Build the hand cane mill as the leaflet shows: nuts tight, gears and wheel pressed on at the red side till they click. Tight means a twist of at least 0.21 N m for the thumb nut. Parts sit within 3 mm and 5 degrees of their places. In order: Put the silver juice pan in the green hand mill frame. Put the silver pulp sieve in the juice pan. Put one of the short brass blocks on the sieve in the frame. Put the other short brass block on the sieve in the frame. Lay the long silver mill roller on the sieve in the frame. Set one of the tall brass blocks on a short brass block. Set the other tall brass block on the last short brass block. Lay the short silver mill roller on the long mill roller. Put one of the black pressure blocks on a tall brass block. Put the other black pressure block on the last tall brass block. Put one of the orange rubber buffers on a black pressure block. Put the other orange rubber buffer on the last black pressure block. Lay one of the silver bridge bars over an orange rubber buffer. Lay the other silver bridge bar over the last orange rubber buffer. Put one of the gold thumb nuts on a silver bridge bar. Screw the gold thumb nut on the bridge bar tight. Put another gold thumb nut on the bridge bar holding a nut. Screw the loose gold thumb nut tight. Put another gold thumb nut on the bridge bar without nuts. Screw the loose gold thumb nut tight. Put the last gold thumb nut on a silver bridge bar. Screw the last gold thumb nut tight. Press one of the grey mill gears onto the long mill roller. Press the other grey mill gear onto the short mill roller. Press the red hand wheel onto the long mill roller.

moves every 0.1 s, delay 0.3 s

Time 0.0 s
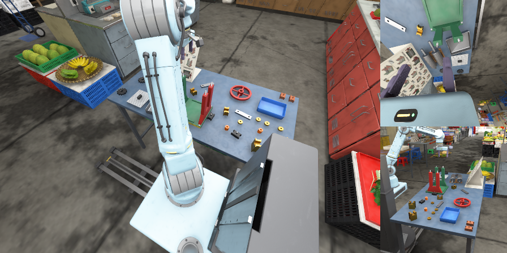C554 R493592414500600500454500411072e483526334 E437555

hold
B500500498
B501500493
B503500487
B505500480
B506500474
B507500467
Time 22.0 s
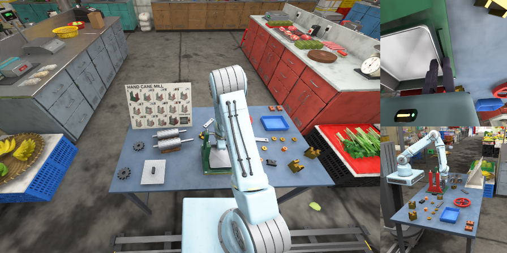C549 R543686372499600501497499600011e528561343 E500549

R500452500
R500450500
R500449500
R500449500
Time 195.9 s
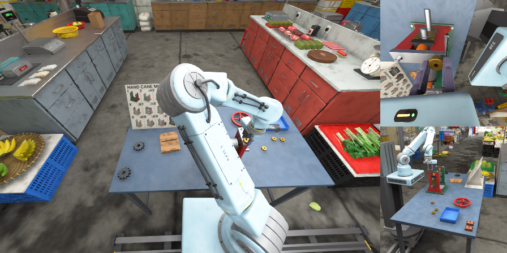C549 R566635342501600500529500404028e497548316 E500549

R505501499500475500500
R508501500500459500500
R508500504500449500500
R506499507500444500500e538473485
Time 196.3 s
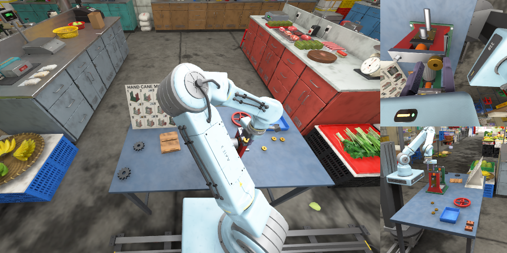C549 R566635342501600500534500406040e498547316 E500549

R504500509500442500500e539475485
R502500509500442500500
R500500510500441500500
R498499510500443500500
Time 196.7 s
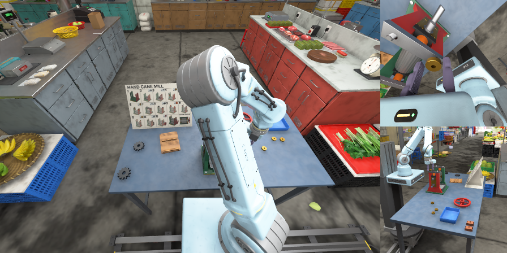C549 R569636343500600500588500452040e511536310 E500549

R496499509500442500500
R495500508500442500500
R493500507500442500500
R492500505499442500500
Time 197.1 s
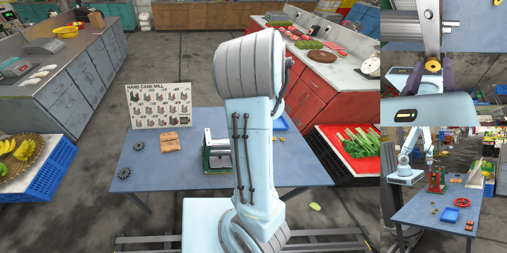C549 R569636347500600501593500536040e525529306 E500549

R490500502499442500500
R490500500500443500500
R491500498500443500500
R492500496500442500500
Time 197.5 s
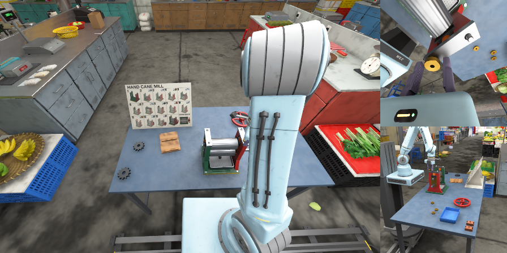C549 R566636350500600500532500595040e534526303 E500549

R492500495500442500500
R493499493500442500500
R495500492500442500500
R497500491500443500500
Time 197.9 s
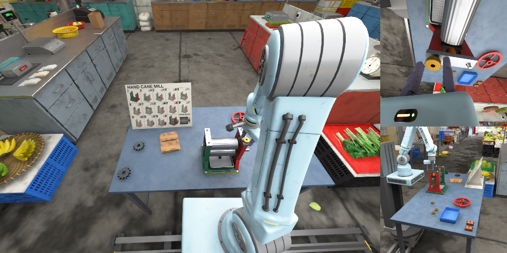C549 R562636349500600500448500586040e540524299 E500549

R499500491499443500500
R501500491500446500500
R503500492500446500500
R504500492500447500500
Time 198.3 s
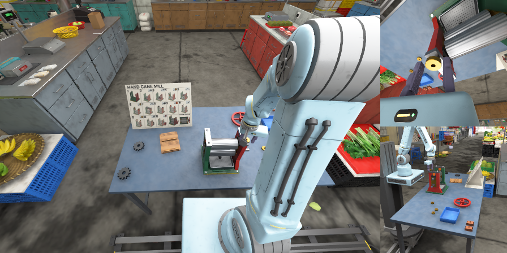C549 R560636346500600500401500515040e545522295 E500549

R505500494500449500500
R506500495500449500500
R507500496500450500500
R508500497500450500500
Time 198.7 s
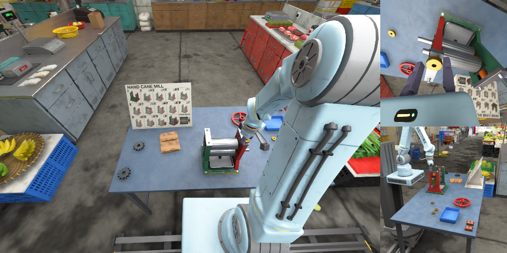C549 R561635342500600499420499439040e549521292 E500549

R508500499500453500500
R508500500500456500500
R505500501500469500500
R502500500500486500500
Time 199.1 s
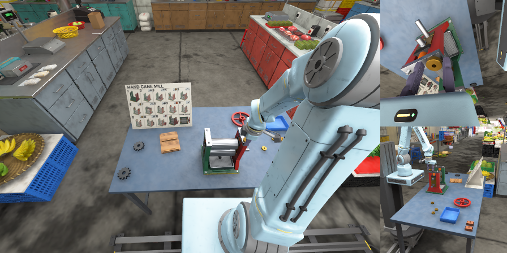C549 R564636340500600500484500401040e553521290 E500549

R500500500
hold
hold
R499500501
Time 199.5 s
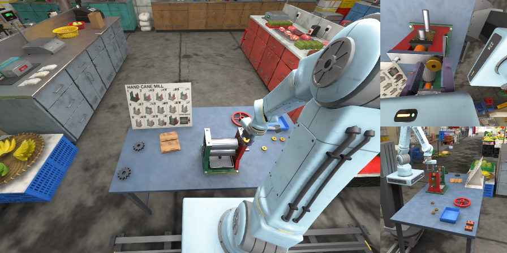C549 R566635341501600500530500405040e555521290 E500549

R498499503500500500478
R498499503
hold
hold
hold
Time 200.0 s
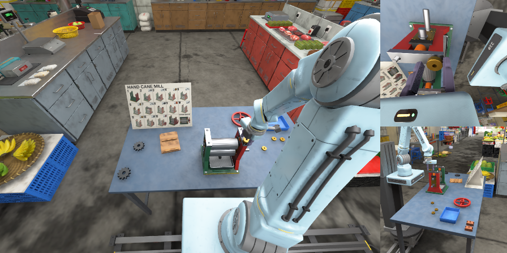C549 R566635341501600500530500405040e555521290 E500549

hold
hold
R499500499500511500500
R497500499500527500500
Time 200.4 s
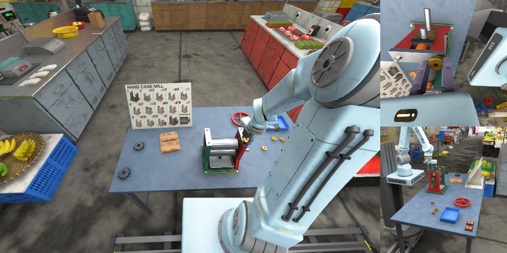C549 R566635342501600500530500405027e555521291 E500549

R495500499500540500500
R495500500500547500500e489500502
R494500501500550500500
R495500502501551500500
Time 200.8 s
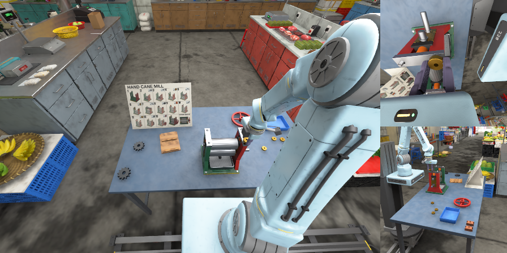C549 R565635341501600500504500400027e554521291 E500549

R495500503501552500500
R496500504500554500500
R497500505500553500500
R498500505500554500500
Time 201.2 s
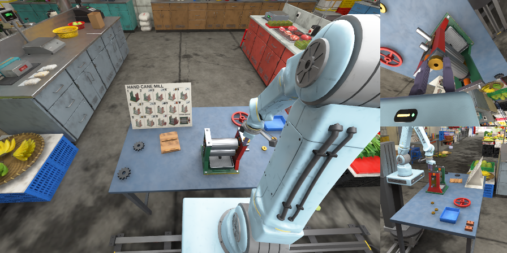C549 R562635342500600500434500425027e550521292 E500549

R499500506500555500500
R500500506500557500500
R501500506500558500500
R503500505500558500500
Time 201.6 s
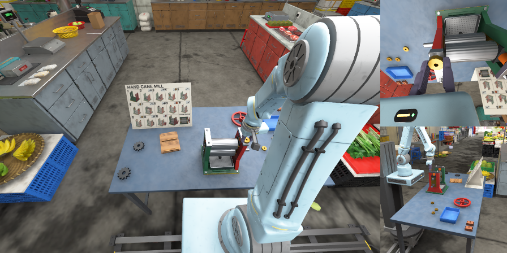C549 R561635345500600499400500495027e546522294 E500549

R504500505500558500500
R505500504500558500500e485504508
R505500503500559500500
R506500501500558500500
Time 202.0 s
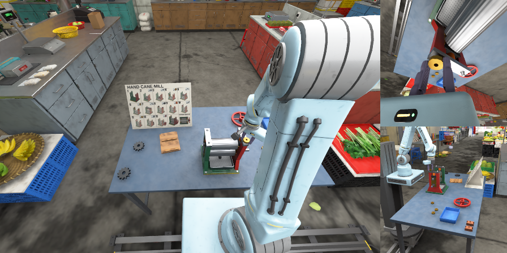C549 R562635347500600500431500573027e543523297 E500549

R506500500500558500500
R506500498500558500500
R506500497500559500500
R505500496500559500500
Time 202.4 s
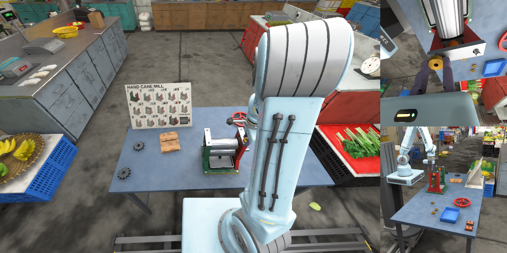C549 R565635348499600500511500599027e537525300 E500549

R504500495500558500500
R503500494500558500500
R501500493500558500500
R500500493500559500500
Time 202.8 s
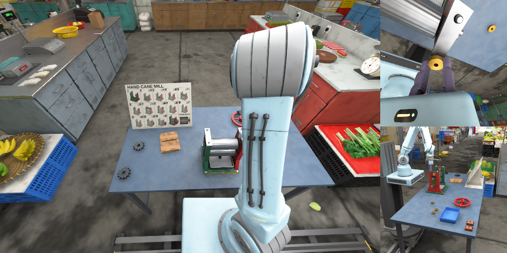C549 R568635347500600500584500555027e530527303 E500549

R499500493500558500500
R497500494500558499500
R496500494500558499500
R496500495500552499500
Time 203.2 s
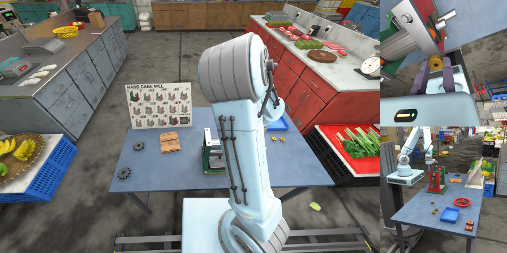C549 R568635344500600501596501471027e518531306 E500549

R496500497500543500500
R497500498499528500500
hold
R500500499500502499500
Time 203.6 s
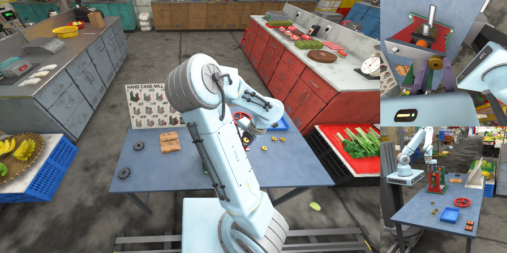C549 R566635342500600501545501411027e503542313 E500549

hold
hold
R501500499499499500514
R500500499499499500513
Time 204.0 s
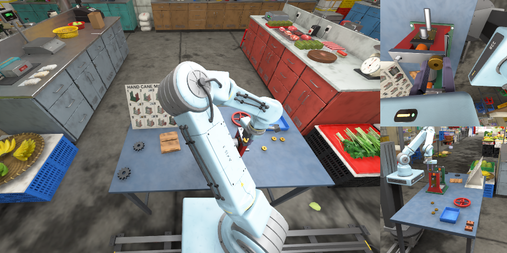C549 R566636342501600501529500404027e498546315 E500549

R500500500500500500500
hold
R501500500500499500500
R503500499500486500500
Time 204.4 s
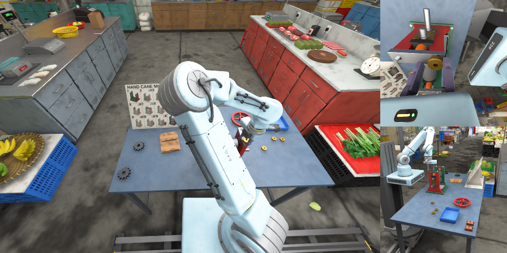C549 R566636342500600500530500404040e498546315 E500549

R506501499500470500500
R508501501500456500500
R507500505500447500500
R506499508500443500500
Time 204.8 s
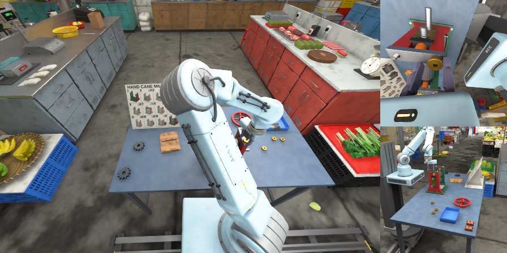C549 R567636341501600500543500410040e500545314 E500549

R504499509500442500500
R502500510500442500500
R500500510500442500500
R497499510500442500500
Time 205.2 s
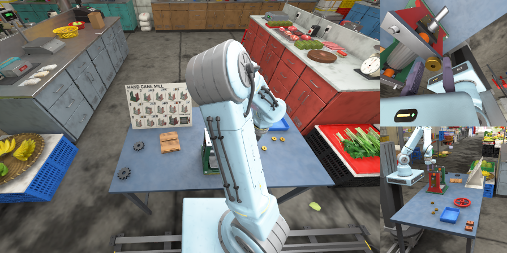C549 R569636344500600501595500467040e513535310 E500549

R495499509500443500500
R494500507500442500500
R493500506500442500500
R492500504500442500500
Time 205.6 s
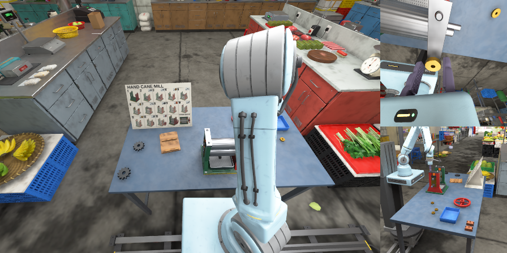C549 R569636348500600501586500552040e526528305 E500549

R491500502499442500500
R490500500499443500500
R490500498500443500500
R491500495500442500500
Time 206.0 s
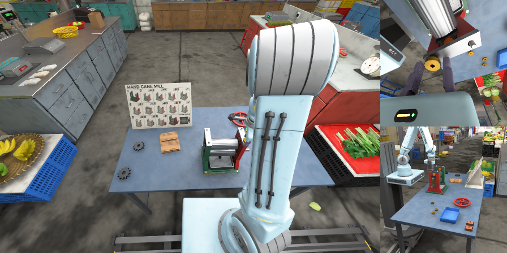C549 R566636350500600501515500599040e535526302 E500549

R493500494500441500500
R494500493500442500500
R496500492500442500500
R498500491500443500500
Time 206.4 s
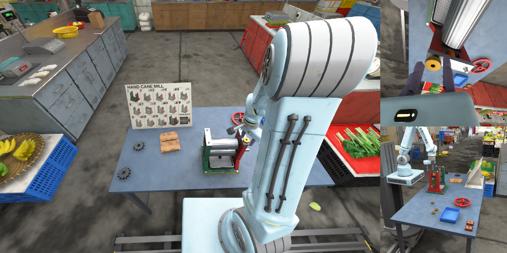C549 R562636349500600500434500575040e541524299 E500549

R499500491500444500500
R501500491500446500500
R503500491500447500500
R505500493500448500500
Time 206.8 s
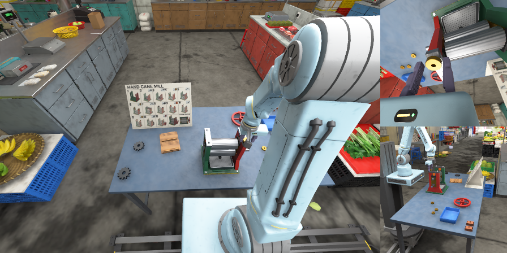C549 R560636345500600500400500499040e546522295 E500549

R506500494500449500500
R506500495500450499500
R507500496500450499500
R508500498500449500500
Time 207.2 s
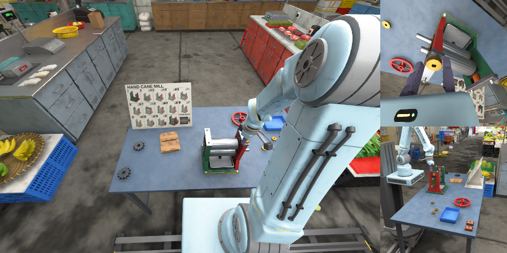C549 R562636342500600500431500428040e549521292 E500549

R509500500500453500500
R507500501500459500500
R504500501500475500500
R501500500500491500500
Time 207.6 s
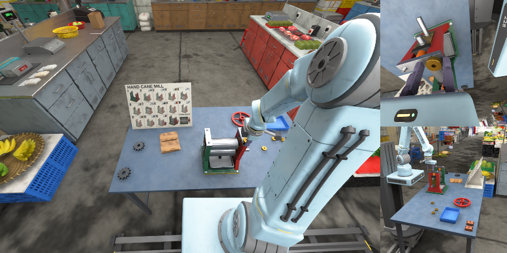C549 R565636340501600500499500400040e553521290 E500549

R500500500
hold
hold
R500499502
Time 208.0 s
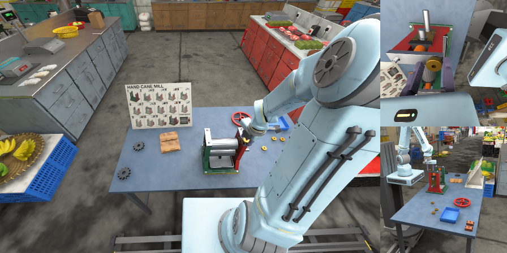C549 R566636341501600500530500404040e555521290 E500549

R499499503500500500478
R499499502
hold
hold
hold
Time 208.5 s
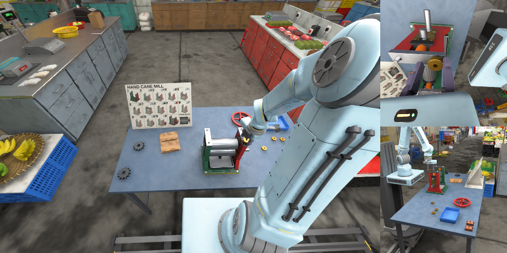C549 R566635341501600500529500404037e555521290 E500549

hold
R500500499500502500500
R498500499500515500500
R496500499500532501500
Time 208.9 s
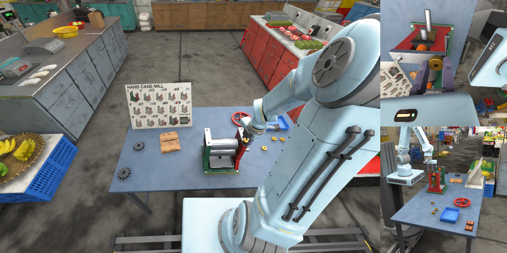C549 R566635342501600500529500404027e555521290 E500549

R495500499500543501500
R494500500500548500500
R494500502500551500500
R494500503500553500500
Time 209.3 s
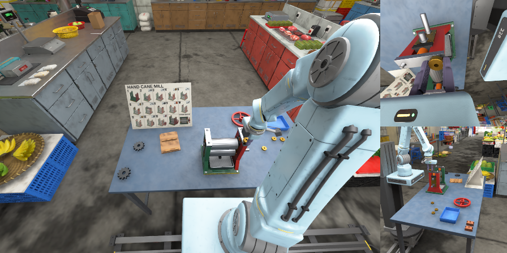C549 R565635341501600500498500400027e554521291 E500549

R495500504500553500500
R496500505500552500500e489501506
R497500506500552500500e488502506
R498500507500555500500e490502506
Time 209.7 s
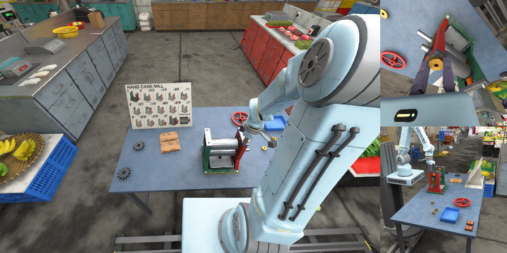C549 R562635342501600499429500430027e551521292 E500549

R500500507501555500500e491502507
R501500507501556500500e491502507
R503500507500557500500e490503507
R504500507500558500500
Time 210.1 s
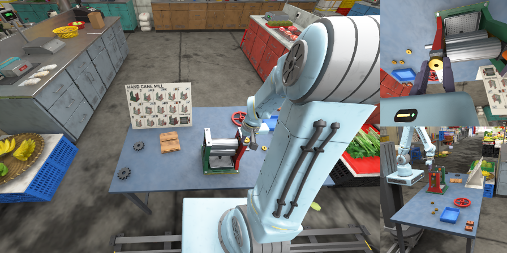C549 R561635345500600499400500503027e546522294 E500549

R506500506500558500500
R507500504500557500500
R508500503500557500500
R508500501500559500500
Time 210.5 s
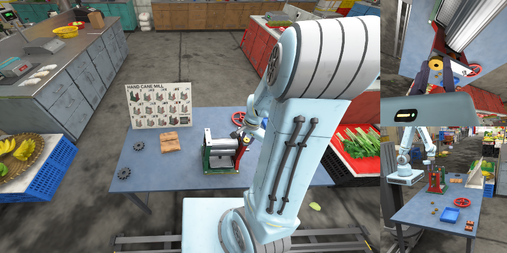C549 R562635347499600499437500578027e542523297 E500549

R508500500500558500500
R508500498500557499500
R507500496500557499500
R507500495500558499500
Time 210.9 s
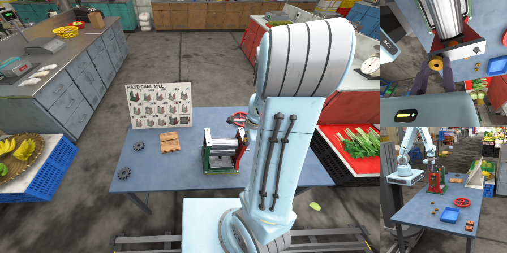C549 R565636348499600500519500598027e537524300 E500549

R506500494500558500500e476508508
R504500493500559500500
R502500492500558499500
R501500492500557499500
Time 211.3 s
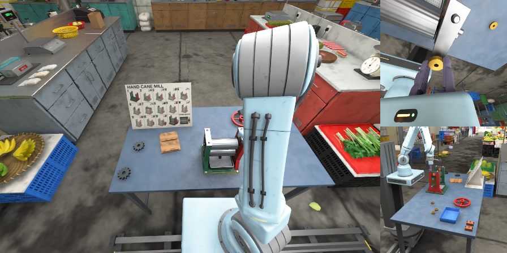C549 R568636347499600500587500549027e530527303 E500549

R499500492500557500500
R498500492500558500500
R496500493499557500500
R496500495499550499500e467526514
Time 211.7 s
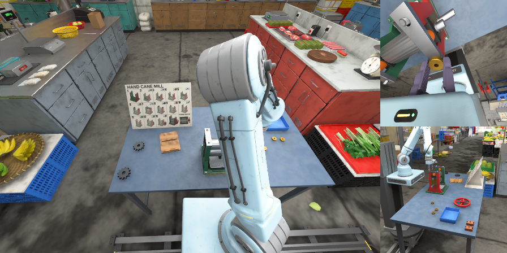C549 R568636344500600501594500465027e518532307 E500549

R496500496499540499500
R498500497500523500500
hold
hold
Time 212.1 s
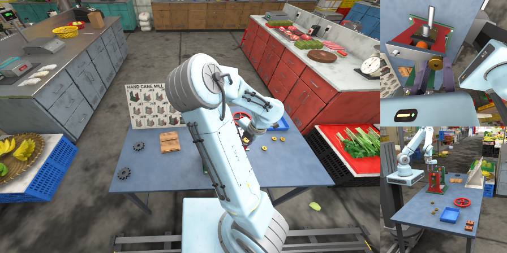C549 R566636342500600501542500409027e503542313 E500549

R500500499499500500514
R500500499499500500513
hold
hold
